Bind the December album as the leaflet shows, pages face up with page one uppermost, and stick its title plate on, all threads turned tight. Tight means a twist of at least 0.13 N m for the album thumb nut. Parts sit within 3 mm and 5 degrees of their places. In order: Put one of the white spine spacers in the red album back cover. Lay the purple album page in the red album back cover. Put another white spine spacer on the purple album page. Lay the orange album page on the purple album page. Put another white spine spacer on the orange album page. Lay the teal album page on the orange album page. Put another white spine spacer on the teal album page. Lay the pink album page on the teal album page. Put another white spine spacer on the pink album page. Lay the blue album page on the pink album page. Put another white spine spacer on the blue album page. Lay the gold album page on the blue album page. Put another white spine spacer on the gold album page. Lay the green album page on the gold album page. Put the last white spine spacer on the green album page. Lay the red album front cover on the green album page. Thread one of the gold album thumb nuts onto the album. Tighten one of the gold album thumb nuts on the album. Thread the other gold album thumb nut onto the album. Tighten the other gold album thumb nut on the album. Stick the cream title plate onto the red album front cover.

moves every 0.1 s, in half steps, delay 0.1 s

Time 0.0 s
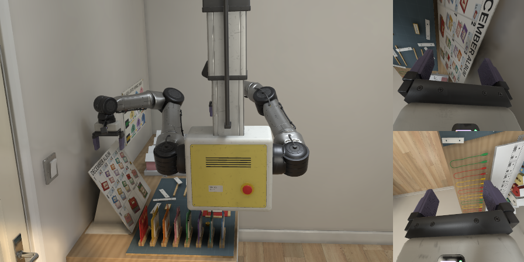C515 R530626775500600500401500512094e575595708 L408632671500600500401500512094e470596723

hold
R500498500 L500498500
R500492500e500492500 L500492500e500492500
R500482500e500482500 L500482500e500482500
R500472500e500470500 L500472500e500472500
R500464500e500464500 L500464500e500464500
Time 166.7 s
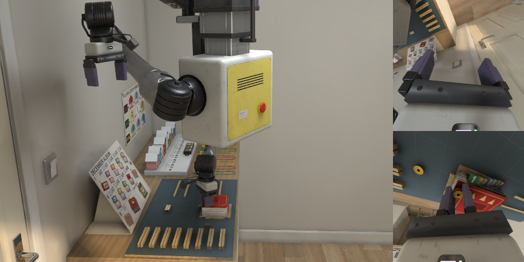C515 R506694661500600500477500597019e537617730 L436544551503600499437501422094e425520630

R500504500500626500500
R500504500500628500500
R500502500500628500500
R498502501500626500500
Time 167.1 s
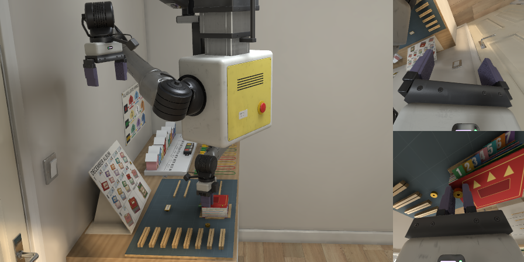C515 R506694661500600500562500579019e551625725 L436544552503600499437501422094e425520630

R498502501500626500500
R498502501500628500500
R499502503500628500500
R499502503499626498500
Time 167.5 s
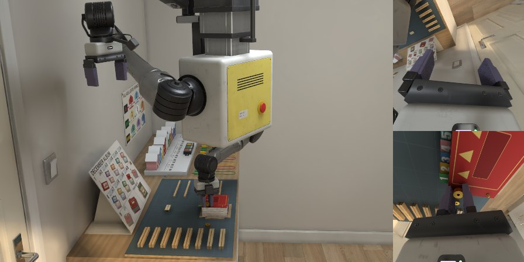C515 R506694661500600500600500501019e563632717 L436544551503600499437501422094e425520630

R499502503499626498500
R499502503502626499500
R499502503502626499500
R501502502500626500500
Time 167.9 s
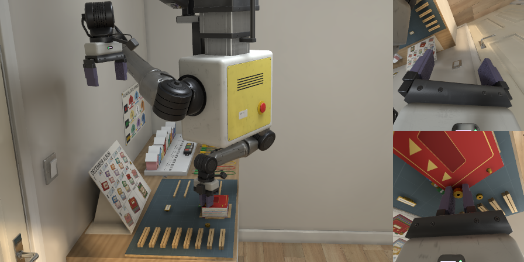C515 R505694661500600500563500423019e573638707 L436544551503600499437501422094e425520630

R501502502500626500500
R501502502499624498500
R501502502499624498500
R501502502500626500500e533524420
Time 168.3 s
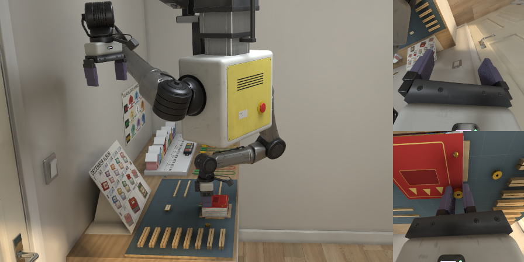C515 R505694661500600499480499402019e581644692 L436544551503600499437501422094e425520630

R501502502502626499500
R501502502500626500500
R501502502500626500500
R501502502500624500500
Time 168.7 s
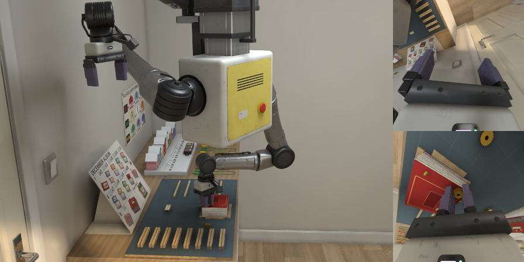C515 R506694661500600500411500455019e587648672 L436544551503600499437501422094e425520630

R501502502500624500500e506510385
R501502502499618498500
R503502501499576498500
R501502502502530499500
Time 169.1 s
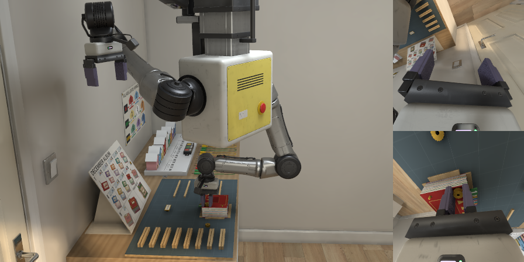C515 R506694661500600499407500537019e587650651 L436544551503600499437501422094e425520630

hold
hold
R501502502500498500510
R501502502500498500506
hold
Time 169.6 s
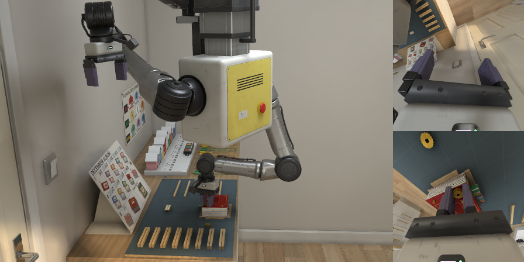C515 R506694661500600499409500542019e587650650 L436544551503600499437501422094e425520630

hold
R497500499500490500500
R496498498500450500500
R497498499500406500500e503496598
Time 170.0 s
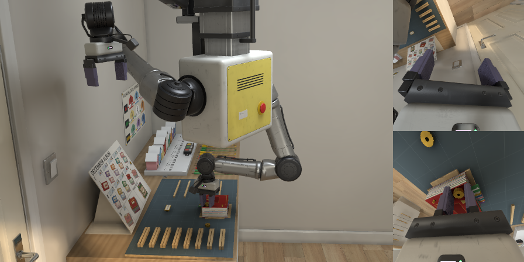C515 R506694661500600499407500537025e587650654 L436544551503600499437501422094e425520630

R501498502500382500500
R501500502500378500500
R499500498498378501500
R500500500497376499500e476482608
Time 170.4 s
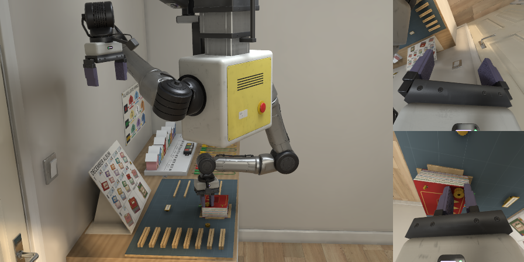C515 R506694661500600500410501457025e586647677 L436544552503600499437501422094e425520630

R500500500499376498500
R500500500500378500500
R499500498498378501500
R500500500500378500500
